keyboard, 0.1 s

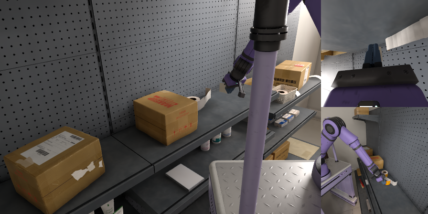R 325 439 1151, -17 82 55, -95 0 -31, 0. Camera 517, -3 41 91, 100 6 0

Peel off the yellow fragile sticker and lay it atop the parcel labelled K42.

> d1 r9 s3 z3
